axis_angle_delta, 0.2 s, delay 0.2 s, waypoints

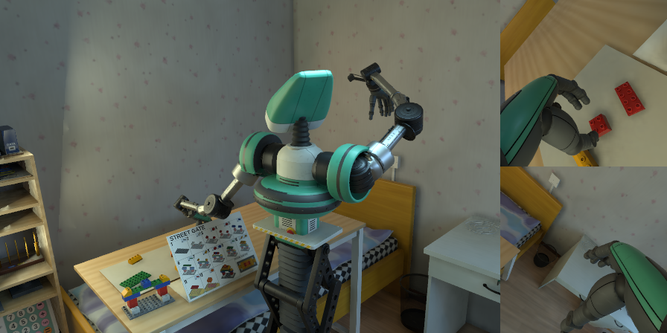R 526 -24 677, 0 0 -100, 100 0 0, 96, tips 15 -12 123, 21 106 124, 4 106 125, -13 107 122, -28 104 102. L 39 640 79, 0 -1 -100, -94 35 -1, 43, tips 15 -18 124, 24 -76 125, 6 -76 125, -10 -40 66, -22 -39 59. Base. Camera -1125 -857 971, 68 68 -27, 69 -72 -4

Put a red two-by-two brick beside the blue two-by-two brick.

right position: 0.2 0.4 -0.1; rotation: -0.81 -0.48 -0.32 0.1; thumb: 0.0 0.0 0.0
left position: 0.0 0.1 -5.2; rotation: -0.13 0.00 0.99 1.2; gripper: 4.3; thumb: 0.0 0.0 0.0; index: 0.0 0.0 0.0; middle: 0.0 0.0 0.0; ring: 0.0 0.0 0.0; little: 0.0 0.0 0.0
base: 0.0 0.1 0.0
